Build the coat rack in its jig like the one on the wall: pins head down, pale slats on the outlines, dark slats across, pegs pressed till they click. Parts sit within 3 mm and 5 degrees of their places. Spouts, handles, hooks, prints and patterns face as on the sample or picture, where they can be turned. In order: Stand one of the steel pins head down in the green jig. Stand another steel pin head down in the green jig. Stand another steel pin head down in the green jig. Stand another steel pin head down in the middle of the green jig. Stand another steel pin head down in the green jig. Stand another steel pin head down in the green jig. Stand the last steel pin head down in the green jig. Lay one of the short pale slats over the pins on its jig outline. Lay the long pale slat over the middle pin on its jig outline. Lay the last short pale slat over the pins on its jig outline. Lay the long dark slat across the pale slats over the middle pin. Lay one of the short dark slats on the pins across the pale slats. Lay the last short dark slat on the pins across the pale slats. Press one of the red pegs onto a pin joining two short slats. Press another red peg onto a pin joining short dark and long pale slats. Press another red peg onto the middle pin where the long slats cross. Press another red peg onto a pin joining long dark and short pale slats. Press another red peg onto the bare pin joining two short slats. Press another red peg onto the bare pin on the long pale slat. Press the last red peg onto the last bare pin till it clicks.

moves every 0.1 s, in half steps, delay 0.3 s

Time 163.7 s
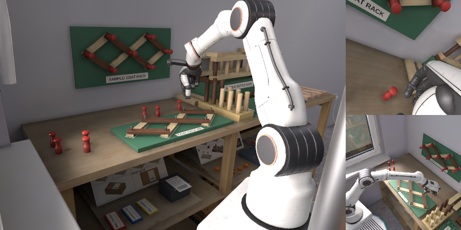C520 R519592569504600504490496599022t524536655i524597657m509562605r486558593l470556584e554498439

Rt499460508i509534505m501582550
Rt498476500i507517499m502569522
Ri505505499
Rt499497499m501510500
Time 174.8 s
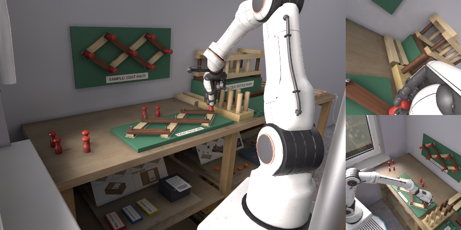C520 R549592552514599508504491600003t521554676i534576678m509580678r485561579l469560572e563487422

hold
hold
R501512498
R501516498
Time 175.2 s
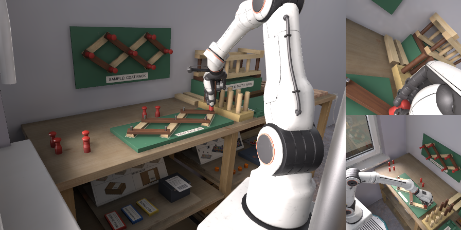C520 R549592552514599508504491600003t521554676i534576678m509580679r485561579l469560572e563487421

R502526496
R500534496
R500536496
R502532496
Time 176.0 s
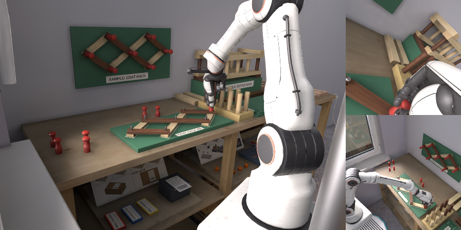C520 R549594552514599509504491599003t520554676i534575677m509580679r485561579l469560572e563488422

R501502498t502515495i498494497m499490495
hold
Rt503517495i498493498
Rt503519493i498491497m500489494
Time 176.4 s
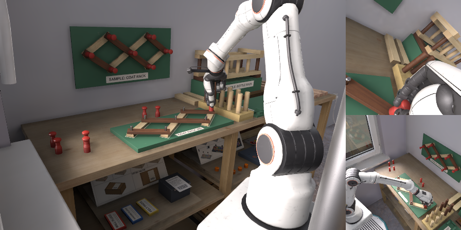C520 R549593552514599508504491600003t520554676i534575678m509580679r485561579l469560572e563488422

Rt503520493m500488494
Rt501510497i499496498m500494497
R501500498t499500500i500501500m499500500
Rt500499500i500501500m499501500
Rt500498500i500502500m500502500
Rt500498500i499502500m500502500
R500498500t500497500i499504500m500503500
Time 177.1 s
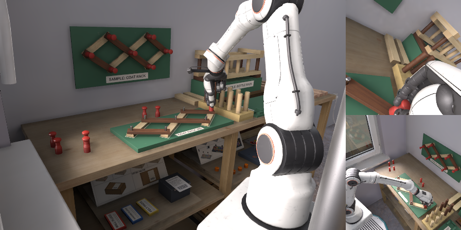C520 R550593552514599508504492600005t520553676i534577678m508581679r485561579l469560572e563487422

Rt501490500i501512500m500508499r500499502l500499502
Rt501487500i500517500m500511499r500497509l501497508
R499488497t501491500i500512500r501498506l500498505
R499470497i500504500m501504500l501498507
R483454498r500498505l501499506
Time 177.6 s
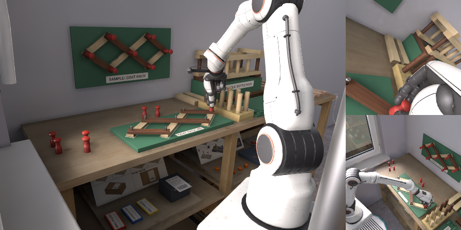C520 R550593552514599508504492600016t520548676i534583678m508586679r485561580l469559572e563488422

R455448498r500497505
R426454498500496500500r500498504
R406468497499492502500r500500503l501500501
R396484498499490502500
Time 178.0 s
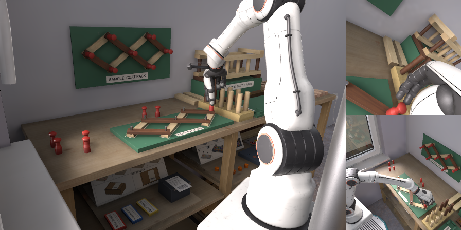C520 R548588552514599508504492600034t521539676i534594678m509594678r486558588l469556582e563487420

R395492500499490502500r500501502
R394498499501490503500
R394498497501490503500
R396504498500492504500
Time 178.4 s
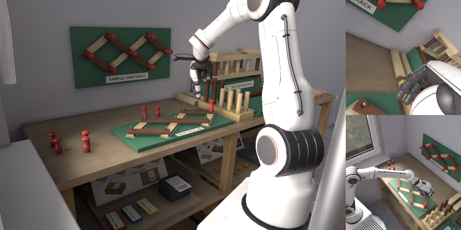C520 R529581552513599508500492600034t521538676i534594678m509594678r486556593l470556584e559487420

R396512498500492504500
R405528498501490503500
R417544498501492503500
R436548497501494503500
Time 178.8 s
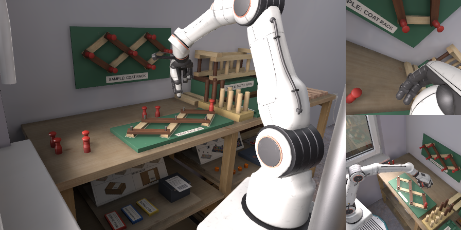C520 R506581552512599509493492599034t521538676i534594678m509594678r486557594l470556584e551491424

R454540497
R476520498
R494506499
hold
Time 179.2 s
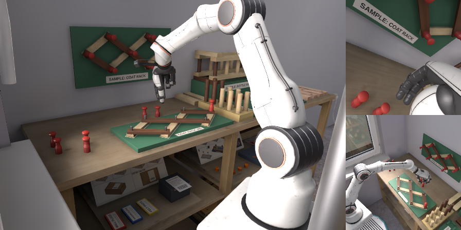C520 R487590551511599509488492599034t521538676i534594678m509594678r486557594l470556584e543496430

R503498499
hold
hold
hold
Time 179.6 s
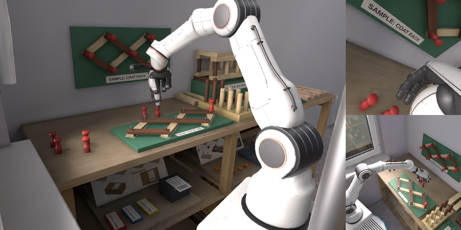C520 R484593551510599509487492599034t521538676i534594678m509594678r486557594l470556584e541497431

R503498499
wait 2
R501500498
R501510498
R501522498
R501534498
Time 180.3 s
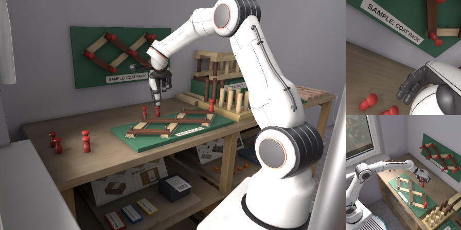C520 R484593551510599509487492599034t521538676i534594678m509594678r486557594l470556584e541497431

R503536499
R503532499
R501522498
R501510498
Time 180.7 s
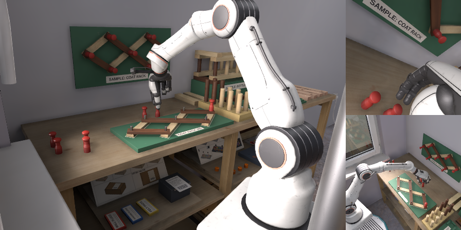C520 R484598551510599509487492599034t521538676i534594678m509594678r486557594l470556584e541498432

hold
R501498498
hold
Rt500502500i500498500m500497500
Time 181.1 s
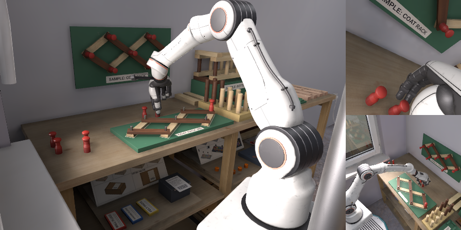C520 R484603551510599509487492599034t521538676i534594678m509594678r486557594l470556584e540500434

R501500498t500504500i500496500m500495500
Rm500495500
Rt500504500i500496500m500494499
Ri500496501m500494500
Rt500503500i500496500m500495500
Rt500503500i500495500m500495500
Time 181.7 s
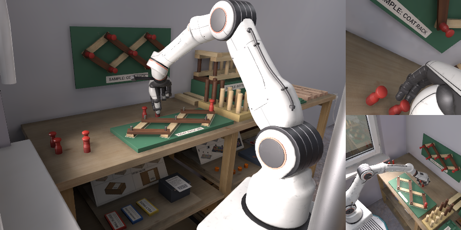C520 R484603551510599509487492599027t521542676i534590678m509590678r486557594l470556584e540500434

Rt500504500i500494500m500495500
Rt500504500m500495500
Rt500504500i499494500m500495500
Rt500504500i499494500m500495500
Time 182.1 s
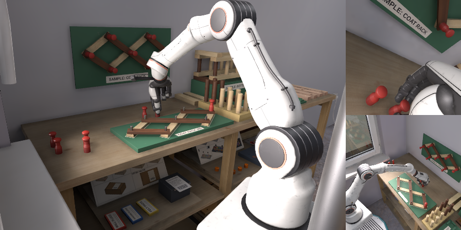C520 R484603551510599510487492599017t522545676i534585678m509583678r486557594l470556584e540500434

Rt499499500i500494500m500499500
Rt500504499i500498499m499497499
R501498498t501513496i499495497m499494496r500501497l500500497
R501486498t502518495i498495497m499492496r500500496
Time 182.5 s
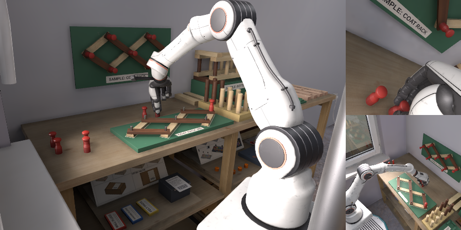C520 R484603551510599510487492599008t522549677i534578679m509578679r486557594l470556584e540500434

R503472499t501515495r500500496l501501496
R510452499t501516495i498493498m500491496r500500496l501501496
R522438498t501514496r500500496
R536426497r499501496l500501497
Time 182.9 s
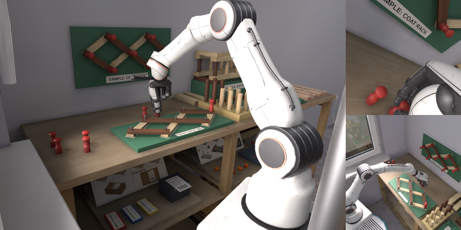C520 R484603551510599509487492599005t522551676i534576678m509577678r486557591l470556582e540499433

R552422496499500497500t501515495m499490495r499501496l500501497
R574448495t501515495i499494497r500501496l500501497
R590482494499500497500t501517494i499493497r500501496l500501497
R596502495500500496500t501519494i498492497m499489495l500501497
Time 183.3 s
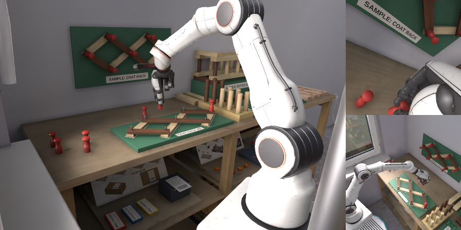C520 R489590551510599510487491599004t522551676i533576678m509577678r486557586l470557578e544495429

R587508495t501516495i498493498r499502498
R562514495t501518494i498492497m499488494r499502498
R541516495t501520493i498491496
R520508497r500502499
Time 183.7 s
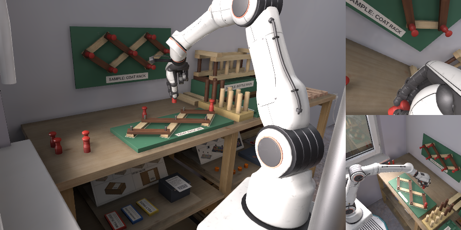C520 R507584551512599510487492599004t522552676i534576678m509577678r486558581l469559574e552490424

Rt501518494i498493497m499489494
Rt501514495i498495498m499490495
hold
R500500500t500514496
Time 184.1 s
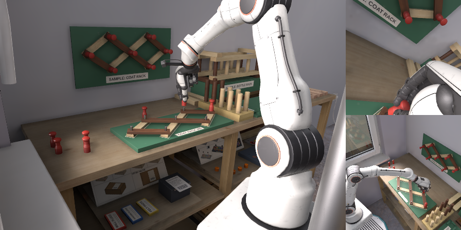C520 R516587550512599510487492599004t522552676i534576677m509577678r486560580l469559572e556489422

R500502500i499494498m499491495
R501506503
R501510503
R502512501
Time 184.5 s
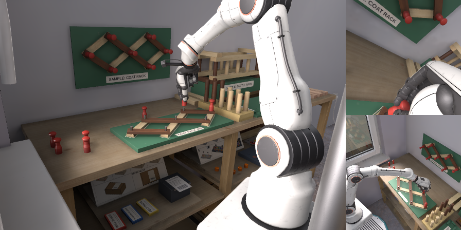C520 R516587550513599510487492599004t522551676i533577678m509577678r486561580l469559572e555489422

R501514498
R502518496t501515495m499490495
Rt501517494i498493497m499489494
Rt502519494i498491497m499487494
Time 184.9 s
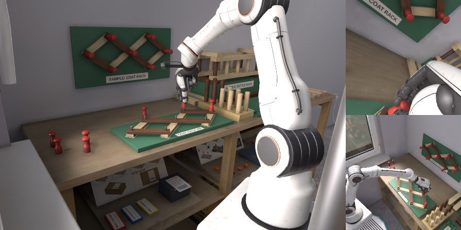C520 R516589551513599510487492599004t522552676i534576678m509577678r486561580l469559572e555489423

R502516496t502519494
hold
Rm500486493
R502508496
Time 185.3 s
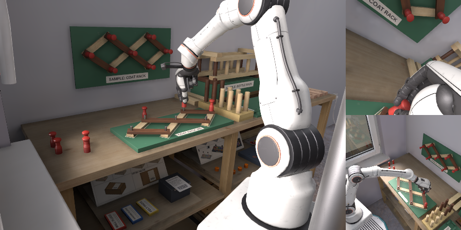C520 R516589551512599510487491599003t521553676i534576678m508577678r486561580l469559572e555489424

R502498496
R502490496
R502482496
R501484498t501516495i497492497m499487494
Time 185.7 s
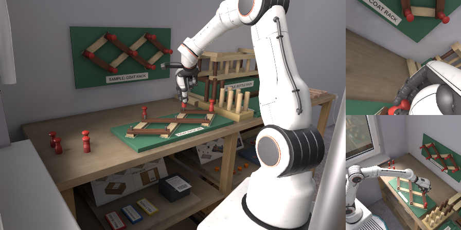C520 R516589551513599510487491599003t522553676i534576678m509578678r486561580l469559572e555489424

Rt501512496i498494498m499489495
Rt501513496
hold
hold
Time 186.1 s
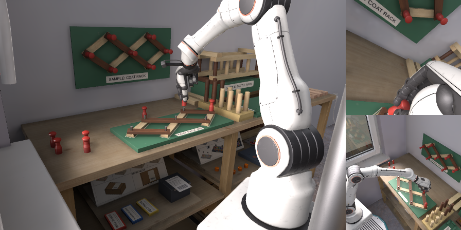C520 R517587551513599510487492599003t522552676i534576678m509578679r486561580l469559572e555489423

R499500497
R500504496503500499500
R500510496
R501512498
R501516498
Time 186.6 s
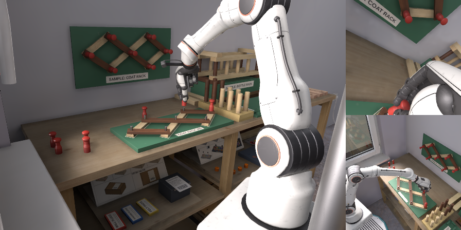C520 R516587551513599510487492599003t522552676i534576678m509577679r486561580l469559572e555489423

R501514498
R501508498
R502506496t501515495i498493497m499488494
Rt502518494i497492497m499487493
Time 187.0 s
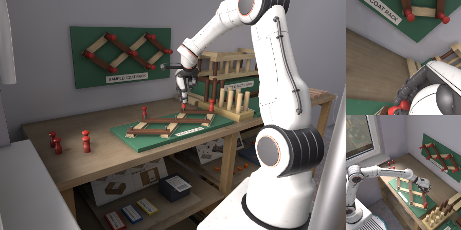C520 R516590551513599511487491599003t522552676i534576678m509577679r486561580l469559572e555489423

Rt502520493i497491496m499486492
R501506498
R501516498m499487493
R501528498
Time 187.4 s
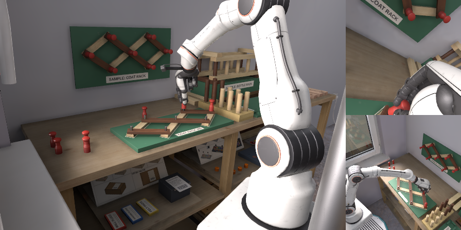C520 R516591551513599511487491599003t522552676i534576678m509577679r486561580l469559572e555489423

R501534498
R502534496
R502536496m499488495
R501524498
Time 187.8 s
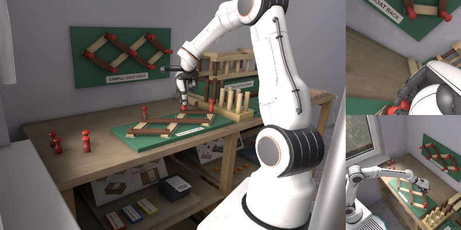C520 R516592551513598511487490599003t522552676i534576677m509577678r486561580l469559572e554490424

R501510498
R501496498
hold
R501502498
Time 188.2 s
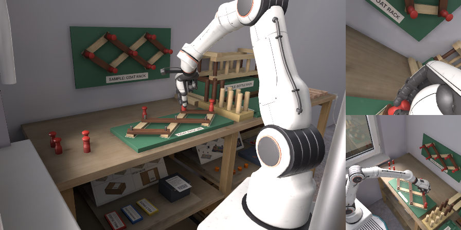C520 R516594551513598512487490599003t521552676i533575677m509577678r486561580l469559572e554490424

Rt501514496i498494498m499491496
Rt501515495i498493498m499491495
Rt502517494i498492497m499489494
Rt502519493i498491496
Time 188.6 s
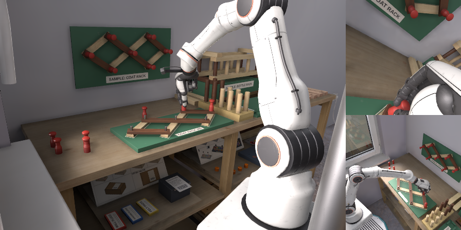C520 R516593551513599511487491599003t522552676i534576677m509577679r486561580l469559572e554490424

Rt502516495i498493497m499491495
R501500498t500505499i499498500m500497499
R501498498t500499500i500501500m500501500
Rt500499500i500501500
Rt500498500i500502500m500502500
Rt500498500i500502500m500502500
Rt500494500i500508500m500507500r500499502l500499502
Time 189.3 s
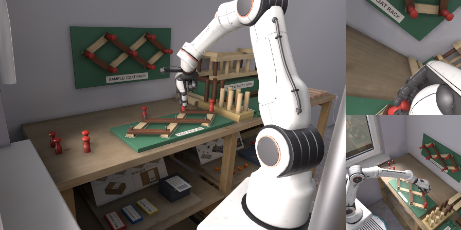C520 R516593551513599511487491599005t521551676i534576678m509578679r486561580l469559572e554490424

Rt500489500i500515500m500515499r500500505l500499504
R501496498t500490500i500515500r500498505l500498504
R501482498t500495500i500508500m500507499r500495506l502496505
R496466498m500501500r500497506l501498505
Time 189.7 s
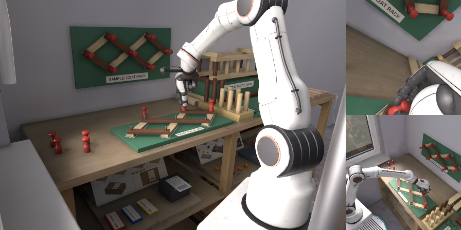C520 R516593551513599511487491599013t521547676i534580678m509582679r486561580l469559573e554490424

R479452497r500498505
R455450496l501500502
R429462493r500500503l501500503
R412478491499500502500
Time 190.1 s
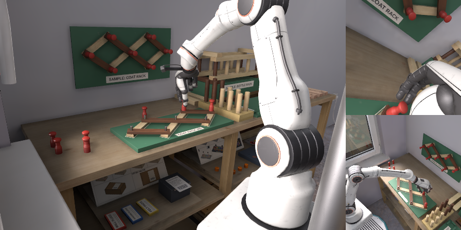C520 R516590551513599511487491599035t521538676i534594678m509594678r486556588l470555580e555489423

R402490492r500501502l500500502
R404498493499500502500l500500501
R402504492498500504500r500501501l500500501
R406510492r500500501
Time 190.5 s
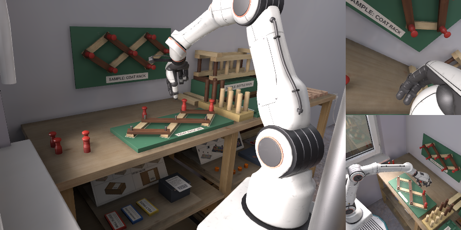C520 R502582549512599511487491599035t521538676i534594678m509594678r486556592l470555583e550490423

R418528492500500504500
R431546492
R452544496
R471530498
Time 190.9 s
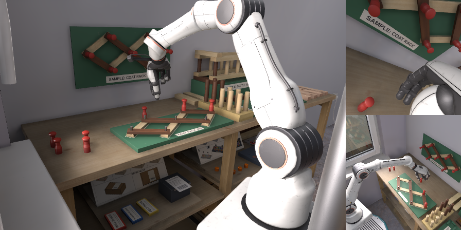C520 R480583548511599509487492599034t521538676i534594678m509594678r486557594l470555584e541496428

R488514498
hold
hold
hold
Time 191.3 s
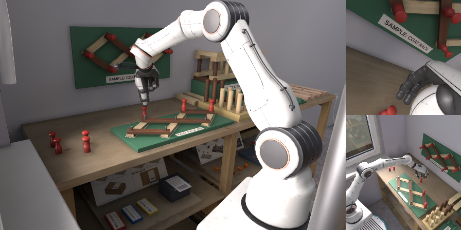C520 R469592547510599509488492599034t521538676i534594678m509594678r486557594l470555585e534501432

R503510499
R503522499
R503534499
R500534500
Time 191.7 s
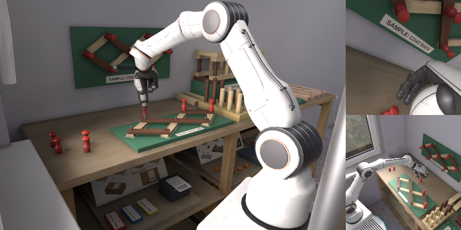C520 R468593547510599509488492599034t521538676i534594678m509594678r486557594l470555585e534501432

R501532498
R501524498
R501512498
hold
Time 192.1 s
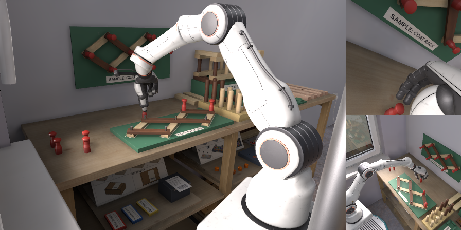C520 R468600547510599509488492599034t521538676i534594678m509594678r486557594l470555585e533502433

hold
Rt500502500i500498500m500497500
R501500498t500504500i500496500m500495500
Ri500496500m500495500
Rt500504500i500496500m500495500
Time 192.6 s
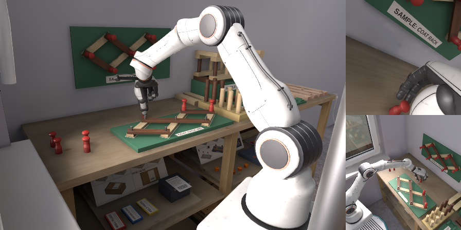C520 R468603547510599509488492599034t521538676i534594678m509594678r486557594l470555585e532503434

Rt500503500i500496500m500495500
Rt500503500i500496500m500495500
Rt500503500i500496500m500495500
Rt500503500i500496500m500495500
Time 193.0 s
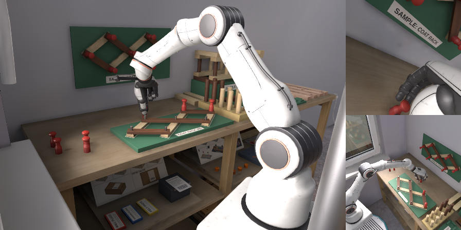C520 R468603547510599509488492599025t521543676i534589678m509588678r486557594l470555585e532503434

Rt500504500i500496500m500495500
Rt500504500i500495500m500495500
Rt500504500i500495500m500495500
Rt500499500i500495500m500499499
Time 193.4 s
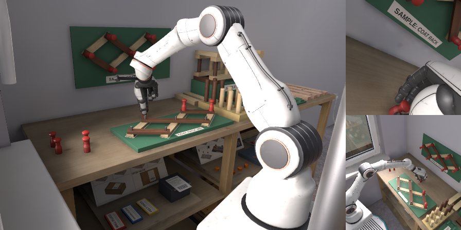C520 R468603547510599509488492599015t521546676i534584678m509582678r486557594l470555585e532503434

R503496499i500495500m500500499
R503486499i500495500
R504470497t500510498i499498499m500495499r500500498l501500499
R512450491t501518495i498496497m499491496r500500496l501501496
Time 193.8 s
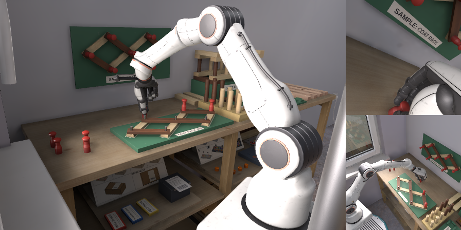C520 R468603547510599509488492599008t522549677i534578678m509578679r486557594l470555585e532503434

R525434479i498496497r500500496
R540424469i498494498m499490496r500500496l501501496
R549424461499500497500t501515496i499493498r500500496l501501496
R564448449t501517495i499492497m499489495r500500496
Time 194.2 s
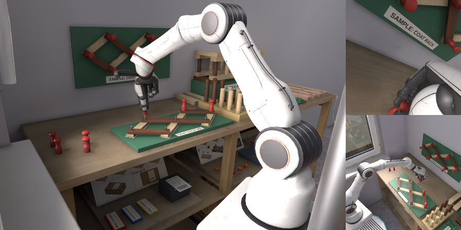C520 R469597546510599509488492599005t522551676i533576678m509578678r486557592l470556583e534501432

R575476441499500497500t501520493i498491496m499488494r500501496l500501497
R584492434499500497500t501521493m499487494r500501496l500500497
R581498435497500496500i498493497r499501496l500501497
R579510438m500487493r499501497l500501497
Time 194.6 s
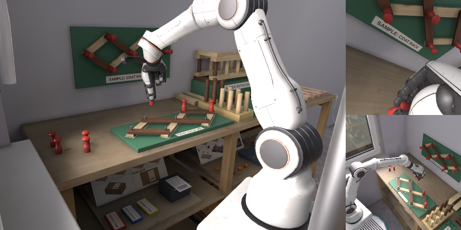C520 R480583538510599510487491599003t522551676i534575677m508577678r486557587l471557578e544491421

R573520442497500496500
R553522456t500520493r500502498l500501498
R536520472
R518512487
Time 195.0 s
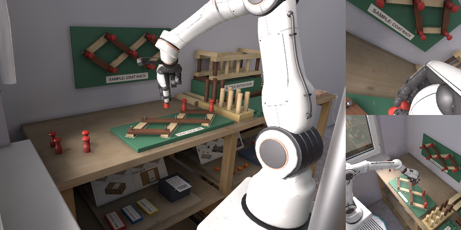C520 R497583525511599510487491599002t522552676i533574677m508577679r486558582l470558574e556484407

Rt499513496i499496499m499489495r499502499
Rt499515495i498495498m499488494
R501500498t499513496i499496499m499489495
R501500498
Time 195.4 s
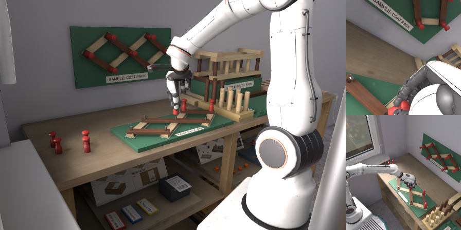C520 R506587518512599510487492599003t522552676i533574677m509577679r486560580l469559572e560482401

R502502501m500489494
R501506503
R502510501
R502512501
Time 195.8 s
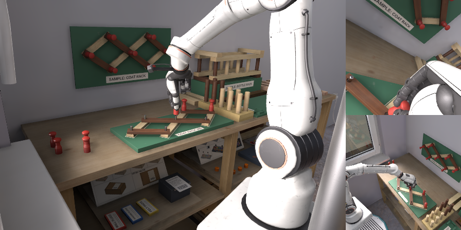C520 R506587518513599509487492599003t522552676i534575677m508577679r485561579l469559572e560482402

R501516498
R501516498
R501510498
Rt498516495m499488494
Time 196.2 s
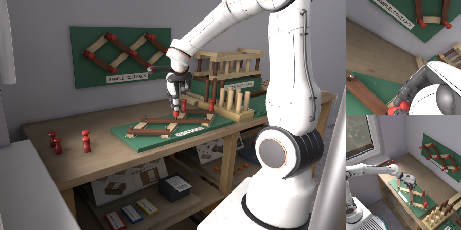C520 R506589518513599509487492599003t522551676i534574677m509577679r485561579l469559572e559482403

Rt498518494i498495498m498487493
Rt499520493i498494497m498485492
R503508499
R503518499
